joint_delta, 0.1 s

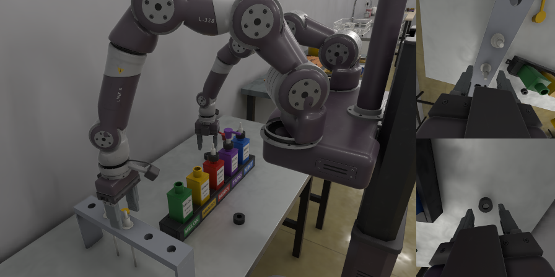R joints -4 69 28 55 0 28 -107, 523 -159 55, 0 0 -100, 94 34 0, 57. L joints 37 36 32 90 -1 22 -26, 371 421 192, -1 0 -100, 18 -98 0, 56. Torso joints 855. Base. Camera -121 768 688, 50 -73 -46, -83 -56 -3

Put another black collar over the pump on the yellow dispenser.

R500500500501500500500500 L500520506489500483501500 B500500500
